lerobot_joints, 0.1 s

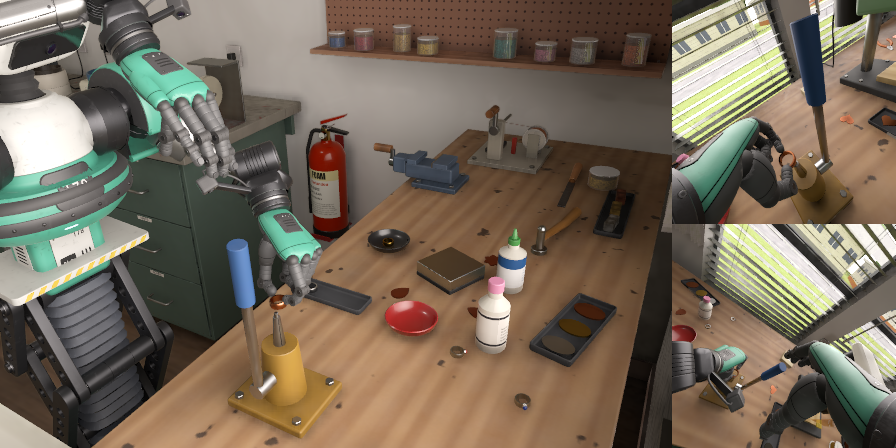R joints 131 27 -93 100 -87 88 -107, 431 -6 432, 0 0 -100, 100 0 0, 96, tips 15 -12 123, 21 106 124, 4 106 125, -13 107 122, -28 104 102. L joints 42 30 -36 113 39 -84 44, 494 54 187, 0 -28 -96, -99 16 -5, 11, tips 18 -28 107, 18 -64 108, 6 -45 63, -10 -43 56, -22 -42 51. Torso joints 432. Camera 985 -458 680, -53 71 -46, 82 57 -5
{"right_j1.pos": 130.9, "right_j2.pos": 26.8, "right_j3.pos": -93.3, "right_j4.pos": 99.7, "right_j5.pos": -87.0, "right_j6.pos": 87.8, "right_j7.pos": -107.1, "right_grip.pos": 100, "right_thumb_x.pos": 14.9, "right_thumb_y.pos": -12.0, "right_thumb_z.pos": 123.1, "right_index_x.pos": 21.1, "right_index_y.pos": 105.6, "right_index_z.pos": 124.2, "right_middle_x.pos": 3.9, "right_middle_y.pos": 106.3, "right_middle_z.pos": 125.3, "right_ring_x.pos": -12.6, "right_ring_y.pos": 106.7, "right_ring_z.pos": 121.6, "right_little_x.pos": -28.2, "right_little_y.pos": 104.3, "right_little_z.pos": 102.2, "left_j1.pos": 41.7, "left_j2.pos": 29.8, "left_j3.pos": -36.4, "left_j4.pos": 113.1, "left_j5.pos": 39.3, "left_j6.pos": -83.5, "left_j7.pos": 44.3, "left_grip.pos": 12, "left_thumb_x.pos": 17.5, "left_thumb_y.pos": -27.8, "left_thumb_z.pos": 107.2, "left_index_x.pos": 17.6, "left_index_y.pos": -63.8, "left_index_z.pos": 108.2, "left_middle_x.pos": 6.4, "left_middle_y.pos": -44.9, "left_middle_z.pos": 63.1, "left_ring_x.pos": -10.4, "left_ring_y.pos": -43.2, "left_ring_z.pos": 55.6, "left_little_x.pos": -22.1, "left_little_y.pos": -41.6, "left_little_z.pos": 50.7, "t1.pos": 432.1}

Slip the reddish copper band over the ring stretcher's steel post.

{"right_j1.pos": 130.9, "right_j2.pos": 26.7, "right_j3.pos": -93.3, "right_j4.pos": 99.7, "right_j5.pos": -87.0, "right_j6.pos": 87.8, "right_j7.pos": -107.1, "right_grip.pos": 100, "right_thumb_x.pos": 14.9, "right_thumb_y.pos": -12.0, "right_thumb_z.pos": 123.1, "right_index_x.pos": 21.1, "right_index_y.pos": 105.6, "right_index_z.pos": 124.2, "right_middle_x.pos": 3.9, "right_middle_y.pos": 106.3, "right_middle_z.pos": 125.3, "right_ring_x.pos": -12.6, "right_ring_y.pos": 106.7, "right_ring_z.pos": 121.6, "right_little_x.pos": -28.2, "right_little_y.pos": 104.3, "right_little_z.pos": 102.2, "left_j1.pos": 40.7, "left_j2.pos": 29.5, "left_j3.pos": -37.2, "left_j4.pos": 113.0, "left_j5.pos": 38.0, "left_j6.pos": -82.5, "left_j7.pos": 44.7, "left_grip.pos": 0, "left_thumb_x.pos": 17.1, "left_thumb_y.pos": -33.8, "left_thumb_z.pos": 104.4, "left_index_x.pos": 18.5, "left_index_y.pos": -56.3, "left_index_z.pos": 104.9, "left_middle_x.pos": 6.4, "left_middle_y.pos": -44.4, "left_middle_z.pos": 63.8, "left_ring_x.pos": -10.6, "left_ring_y.pos": -43.5, "left_ring_z.pos": 55.5, "left_little_x.pos": -21.5, "left_little_y.pos": -41.7, "left_little_z.pos": 51.0, "t1.pos": 432.1}
